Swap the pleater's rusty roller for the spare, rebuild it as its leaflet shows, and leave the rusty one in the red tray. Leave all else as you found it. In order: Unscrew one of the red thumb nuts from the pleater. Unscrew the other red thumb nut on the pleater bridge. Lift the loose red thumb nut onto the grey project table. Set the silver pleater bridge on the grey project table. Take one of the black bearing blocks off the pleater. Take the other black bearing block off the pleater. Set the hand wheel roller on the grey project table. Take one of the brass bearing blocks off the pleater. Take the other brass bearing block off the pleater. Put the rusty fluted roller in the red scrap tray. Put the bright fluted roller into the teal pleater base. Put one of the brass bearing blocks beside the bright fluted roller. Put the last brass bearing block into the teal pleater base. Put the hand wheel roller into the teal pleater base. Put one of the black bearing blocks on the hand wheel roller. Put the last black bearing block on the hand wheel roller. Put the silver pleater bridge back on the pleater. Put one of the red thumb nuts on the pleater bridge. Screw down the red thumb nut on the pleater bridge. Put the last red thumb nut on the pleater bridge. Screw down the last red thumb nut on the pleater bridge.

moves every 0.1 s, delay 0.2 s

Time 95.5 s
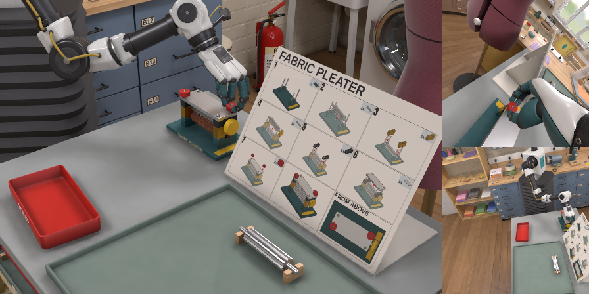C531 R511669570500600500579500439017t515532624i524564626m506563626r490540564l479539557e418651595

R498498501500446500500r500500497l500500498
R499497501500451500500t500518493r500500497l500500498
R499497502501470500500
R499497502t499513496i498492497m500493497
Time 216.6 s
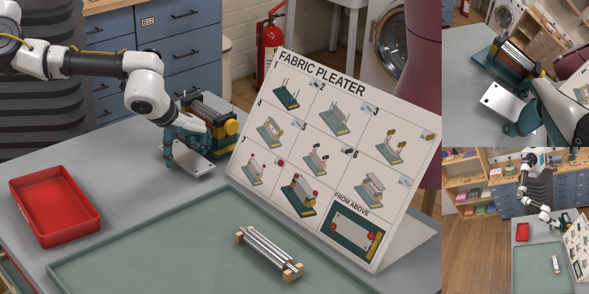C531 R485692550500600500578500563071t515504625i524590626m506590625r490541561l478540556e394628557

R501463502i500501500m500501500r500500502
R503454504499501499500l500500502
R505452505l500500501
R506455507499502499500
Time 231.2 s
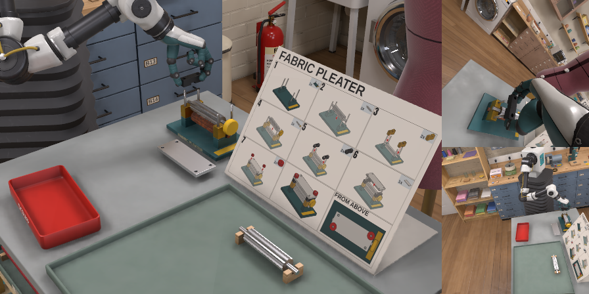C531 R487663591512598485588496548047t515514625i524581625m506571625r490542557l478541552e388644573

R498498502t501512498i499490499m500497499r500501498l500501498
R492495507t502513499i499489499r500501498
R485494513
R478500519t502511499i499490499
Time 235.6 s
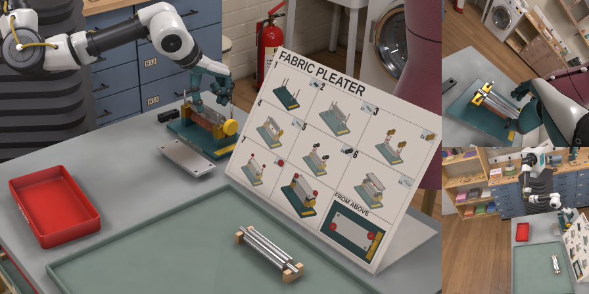C531 R499676577506600493578500563046t515517625i524577625m506577625r490540566l479539560e400639571

hold
hold
R500498501
hold
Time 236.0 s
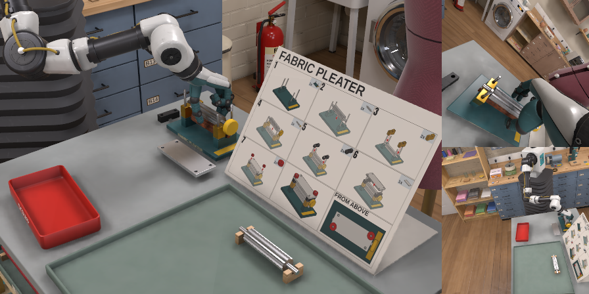C531 R499680577507599492578500563046t515516625i524577625m506577625r490540566l479539560e400640572

hold
Rt500506500i500494500m500494500
R499498500t500512500i500488500m500488500
Rt500512500i500488500m500488500
Rt500511500i500490500m500489500
Rt500506498i500497499m500497498r500500499l500500499
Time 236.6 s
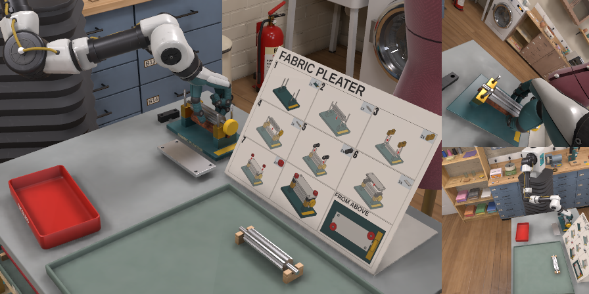C531 R499680577507599492578500563026t515526625i524567625m506567626r490540566l479539560e400640572

R499499501t501516494i499493497m500493496r500500497l500500497
Rt503527490i498488496m500488494
Rt503527490i498487496r500500497l501501497
Rt503527490i498486496m499486495r500500497l501501498
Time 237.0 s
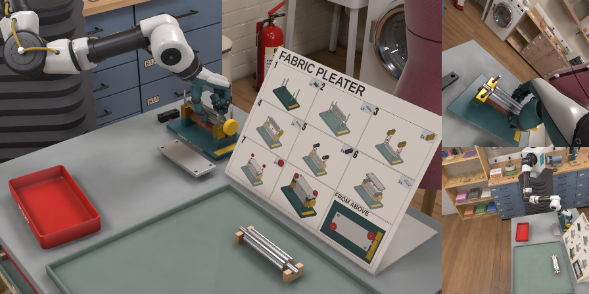C531 R499680577506599492578500563022t515529624i524565625m506566625r490540564l478539558e400640572

Rm499485494l501501498
Rr500500497l500500498
Rl500500498
R499497502r500501497l500500498
R499496502
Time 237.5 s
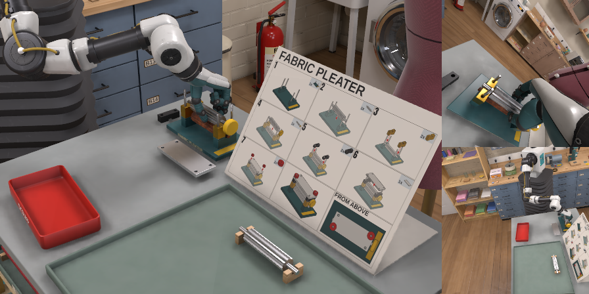C531 R499680577506599492578500563021t515529624i524564625m506565625r490540560l479540554e400640572

Rr500501498l500501498
hold
hold
R499489501r499501499l500501499
R499483501
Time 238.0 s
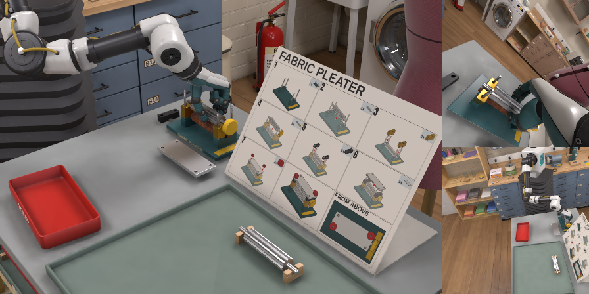C531 R499680577506599492578500563021t515529624i524564625m507565625r490541557l478541552e400640572

R499482501
R499484501
R499489501
hold
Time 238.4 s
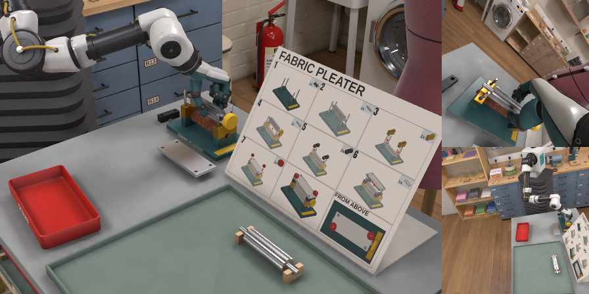C531 R499675577507599492578500563021t515529624i524564625m507565625r490542556l478542551e400638570

hold
hold
hold
hold
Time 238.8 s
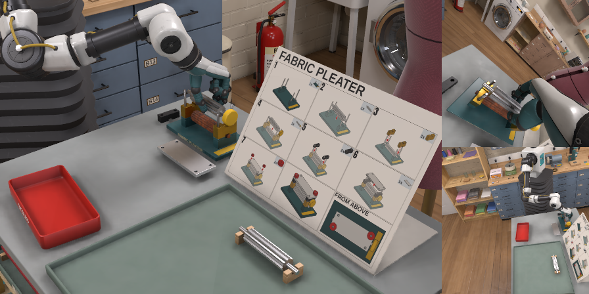C531 R499674577506599492578500563021t515529624i524564625m507565625r490542556l478542551e400638570

hold
hold
R499498501
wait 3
R499485501
R499473501
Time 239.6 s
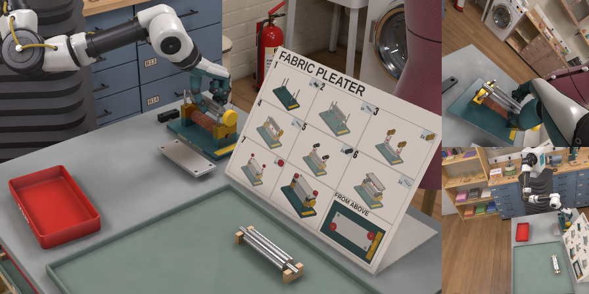C531 R499674577506599492578500563021t515529624i524564625m507565625r490542556l478542551e400638570

R499463500
R496464497500499500500
R490474486500497500500
R483489475500495500500
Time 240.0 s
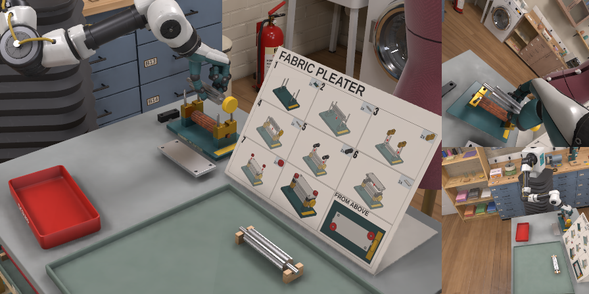C531 R499662576507599492578500563021t516529624i524564625m507565625r490542556l478542551e401633564

R479499469500495499500
R478503468499495499500
R480509470499495500500
R481514471500495500500
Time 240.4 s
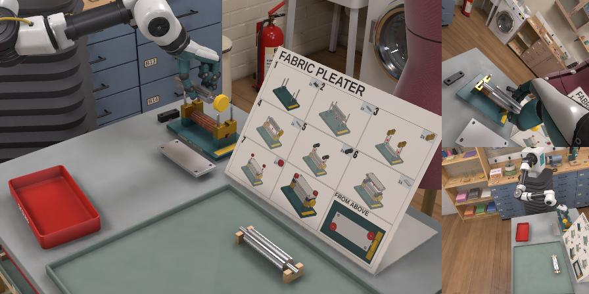C531 R491661564508599491573500569021t516529624i524564625m507565625r490542556l478542551e391616548

R480521469500494499500
R477527465499494499500
R476529463499494500500
R476528463499493500500
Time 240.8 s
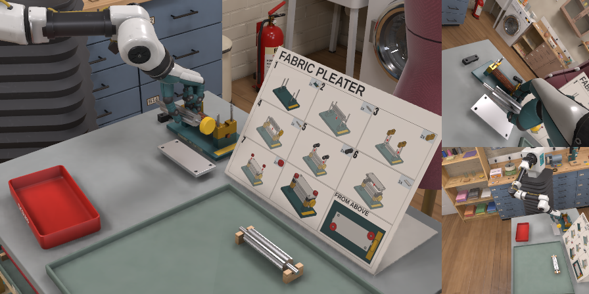C531 R484669552510599492567500574021t516529624i524564625m507565625r490542556l478542551e387606543

R476528464499493499500
R479526468499494499500
R484524477499496500500
R490523488500497500500
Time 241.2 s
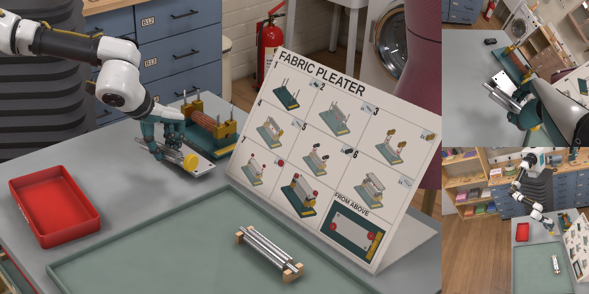C531 R474683535511599492560500580021t516529624i524564625m507565625r490542556l478542551e386606542

R495518495
R499511500
R500504502
R499501502t502521493i499489497m499489496r500501500
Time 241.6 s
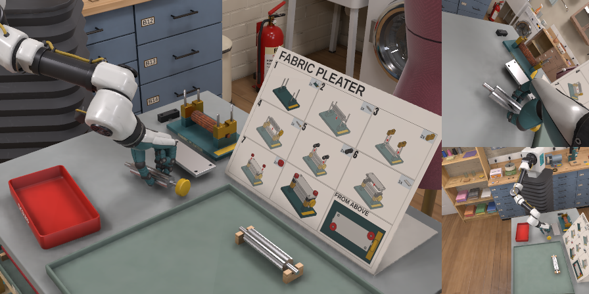C531 R471693529512599493557499582021t516529624i524564625m507565625r490542556l478542551e389616548

Rt500507498i500497499m500497499
Rt500499500i500501500m500501500r500499500
Rt500497500i500504500m500503500r500499500
R499498501499501500500t500495500i500505500m500505500
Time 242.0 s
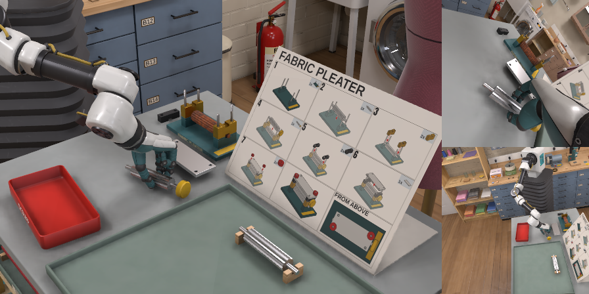C531 R471694530512599492557499582023t515528624i524565625m506566625r490542556l478542551e389616548

Rt500490500i500511500m500510500r500500503l500498503
R500498502500500500500t500492500i500511500m500507500r500499504l500499503
Ri499510500r500499508l501498505
Ri500501500l501499503
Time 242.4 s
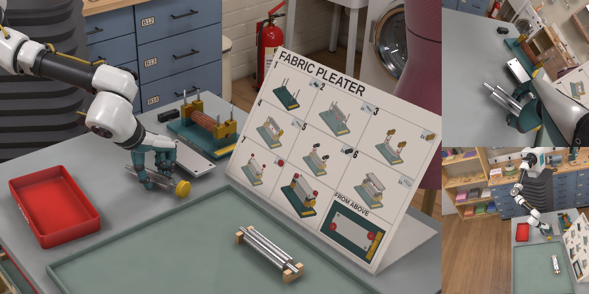C531 R471694529512599492558500582038t515521624i524573625m506573625r490541558l478541552e388616548

R499496501i500498500
R499487501i500497500r500500502l500500502
R500477501i500498500
R503467504500501500500r500500501l500500502
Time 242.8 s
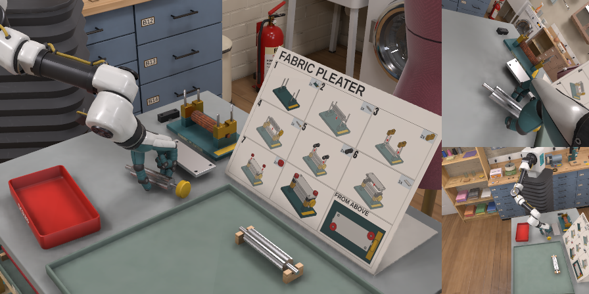C531 R471693530512599492558500582043t515518624i524577625m506575625r490540565l478540556e389616548

R507461508500503500500t500494500i500506500m500507500
R516462518501506501500t500487500i500514500m500514500l501500501
R525468527501509501500l501500501
R530471531501511501500
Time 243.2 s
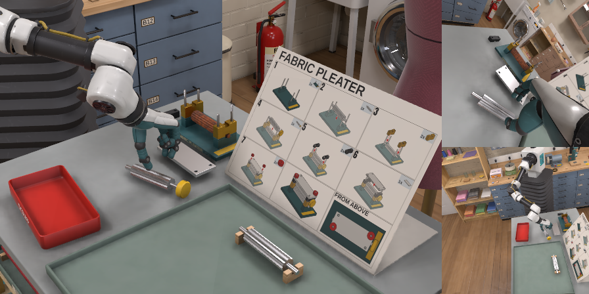C531 R473679532511599491560500580050t515515624i524579625m506579625r490540566l478540558e386604542

R531472531501511500500
R527476527501510500500
R523479523501508500500
R520484520501507500500
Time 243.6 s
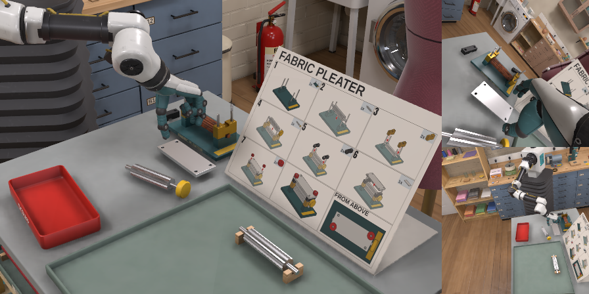C531 R486667544509599491572500570069t515505624i524589625m506589625r490540566l479540559e388604542

R519487520501507500500
R523487524501508500500
R528485528501510500500
R527486528501509500500
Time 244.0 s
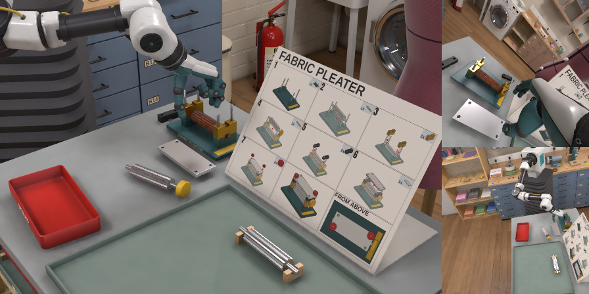C531 R494661553507599492579499561070t515505624i524589625m506589625r490540566l479540559e393614547

R523491524501508500500
R516504517500506500500
R511517512500504500500
R505530506500502500500
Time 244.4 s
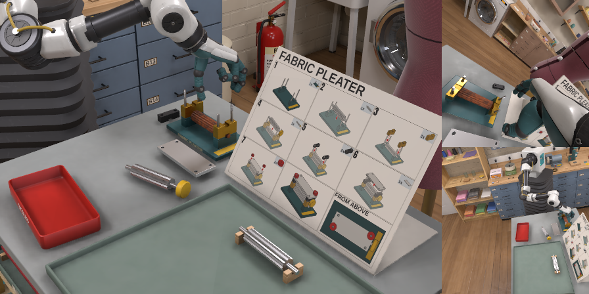C531 R506658564506600493587498550070t515505624i524589625m506589625r490540566l479540559e406629563

R501537503
R499539502
R499534501
R499525501
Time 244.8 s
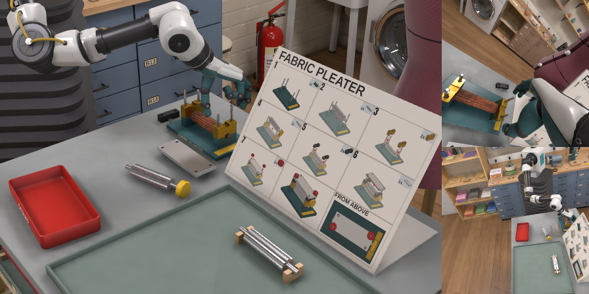C531 R507673566505600494588498548070t515505624i524589625m506589625r490540566l479540559e407635570

R499515501
R499506501
hold
R499499501
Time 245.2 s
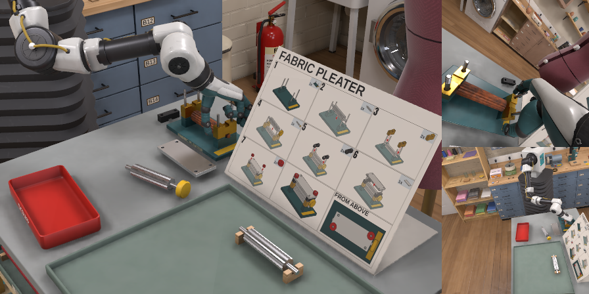C531 R507681566506600493588498548070t515505624i524589625m506589625r490540566l479540559e407638573

hold
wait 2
R499498501500501500500t500513500i500487500m500488500
hold
R499498501t500503500i500499500m500499500
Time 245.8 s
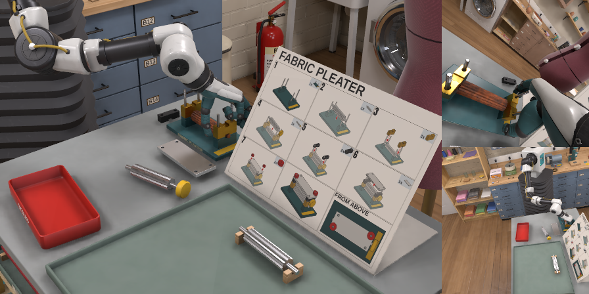C531 R507682566506600493588498548064t515507624i524586625m506586625r490540566l479540559e407638573

Rt500506500i499499500m500501500r500500499l500500499
Rt501520497i499491499m500495498r500500497l500500498
Rt503535491i499481497m499483496l500500497
Ri499480497r500500497
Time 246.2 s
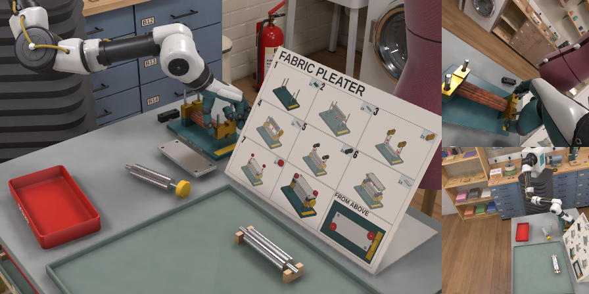C531 R507682566505600493588498547050t515517624i523583625m506580625r490540565l479540558e407638573

Rt504533490i498476496m500488497r500500497l501501498
Rt504528493i498478497m500496500l501501498
Rt503521495i498481498m500502501r500500497l501501498
R501496502t503513498i498486499m500507503l500500498
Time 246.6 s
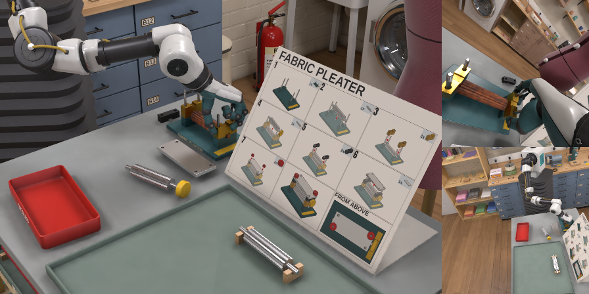C531 R507682565506600493588498547039t514520624i525584625m506564621r490540561l479540555e406638573

R500488502t502507499i498488499m500509502r500501497l500500498
R500478502t502505500i498490500m500507502l500500498
R500471501t502504500i499491500m500505501r500501498l500501498
R500469501i499492500r500501499l500501500
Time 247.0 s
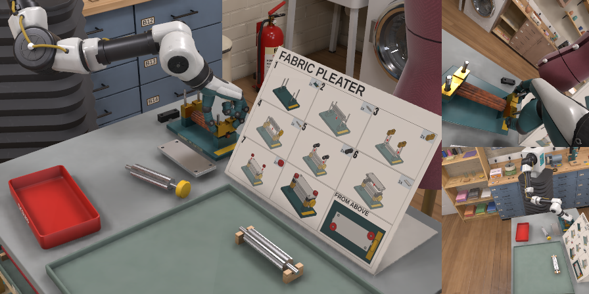C531 R507678566505600493588498547046t515517624i524583625m506573624r490541558l479541552e406637572

R499468501t502509499i499491499r500501500
R499468501t501515498i499490499m500497500
R499473501t502521496i499487498m500495499r500501499
R499480501t502522495i499486498m500494498l500500499
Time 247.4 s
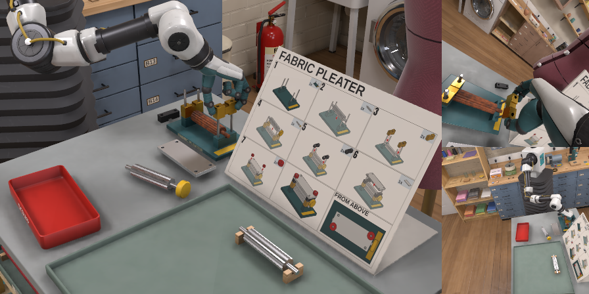C531 R507667566506600493588498547048t516516625i524582626m506575625r490542557l478542552e407634568

R499488501t502519496m500497499
Rt502513498i499486499m501500500
Rt502510498i499487499m500503501
Rt502508499i498488499m500503501
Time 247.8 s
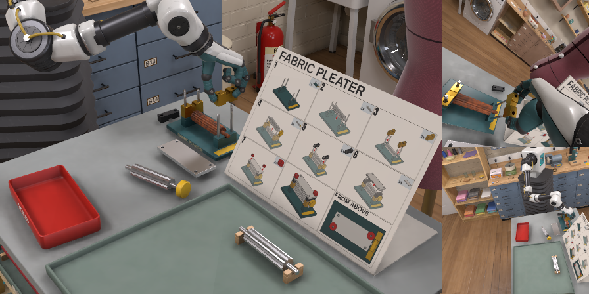C531 R507661566505600493588498547043t515519624i524584626m506569623r490543556l478542551e408631566

Rt502507499i498489499m500503501r499501499
hold
Rt501510499i499487499
Rt501513498i499487499m500499500
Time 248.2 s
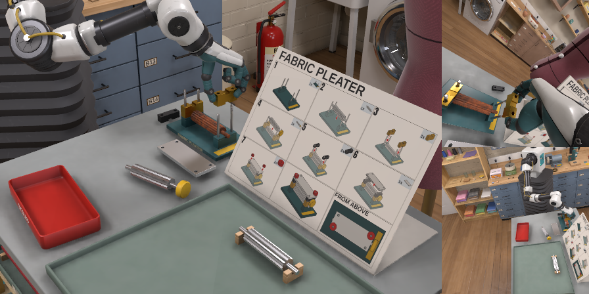C531 R507661566505600493588498547046t516517624i524583625m506573624r490543556l478542551e408631566

R499498502500501500500t501514498i499487499m500498500
R500496507500505500500
R501495513500511500500i499488499
R502495523500520500500t502512498i499489499m500501500
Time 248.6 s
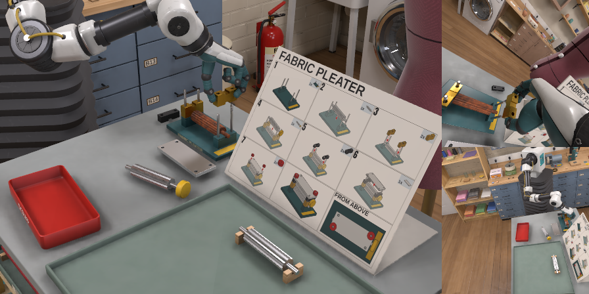C531 R507660566505600493589498545045t515517625i524583626m506571624r490543556l478542551e408632567

R503497531500528500500t502510498i499490499
R504497536500533500500t502509499m500502500
R505497539500536500500
R505500540500538500500t501513498i499488499m500500499
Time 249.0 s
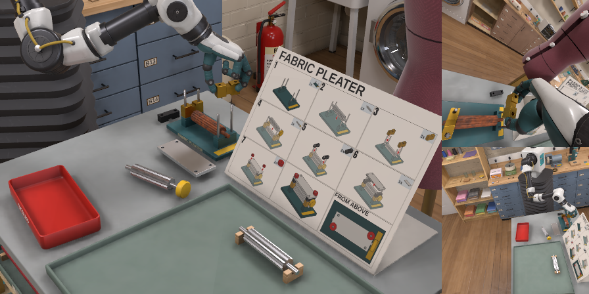C531 R509660578502600493600498508046t516517624i524583626m506573624r489543556l478542551e410643584

R505504540499538501500t501515498i499487499m500498500
R504511537499535501500t501517497m500497499
R503521533499530500500
R502533525499523500500t502514498i498488499m500500499
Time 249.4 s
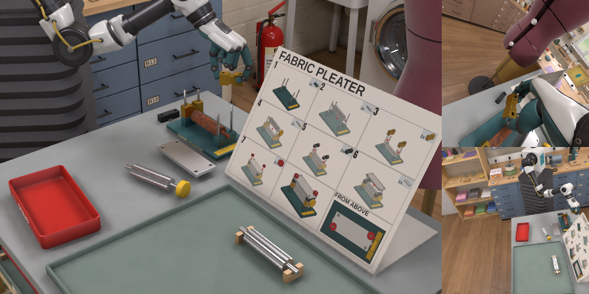C531 R510662592498600493592499461045t515517624i524583626m506572624r489543556l478542551e416648609

R501544515500514500500t503511499m500502501
R500548508500507500500t503510499i498489499
R499542503
R499532502t501510498
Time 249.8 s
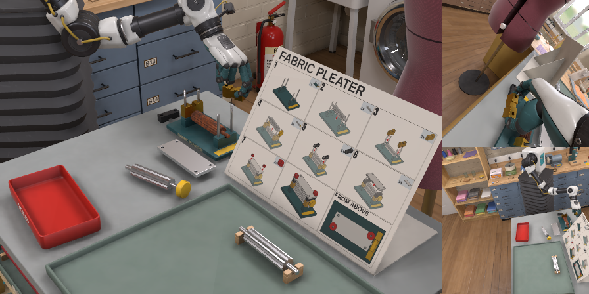C531 R511678601496600494577499436045t516517625i524583626m506572624r489543556l478542551e417648626

R499520501
R499510501m500501500
R499503501t501512498i499487499m500499500
Rt501507500i500493500m500499500
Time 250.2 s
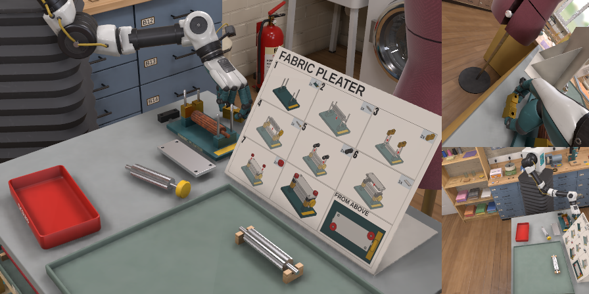C531 R512691601496600493576499435046t516517624i523583626m506572624r489543556l478542551e415649626

R499499501500501500500t500501500i500499500m500499500
Rt500498500i500502500m500503500
Rt500496500i500504500m500505500
Rt500490500i500509500m500513501r500499502l500500501
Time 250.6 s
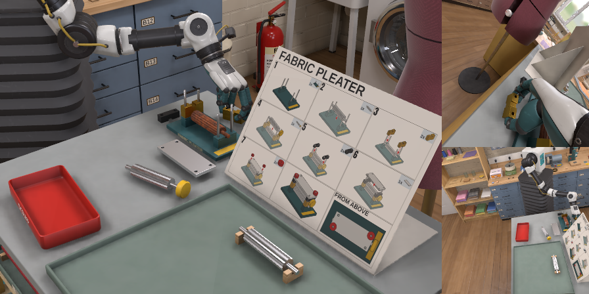C531 R512692601496600493576499435047t516516625i524584626m506572624r489543556l478542551e415649626

Rt500489500i500509500m500513501r500498503l501498503
Rt500493500i500503500r500498506l501497504
Ri500496500m500504500r500499504l500499504
R499493501m500502500l500500503
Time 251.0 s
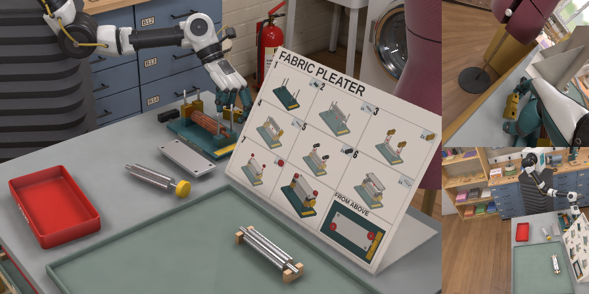C531 R512692601496600493576499434068t515506625i524593626m506585625r490542558l478540553e415649626

R499484501r500500502l500500503
R499471501
R498458500500499500500r500500502
R496452500500496500500t500499500i500501500m500501500r500500502l501500501
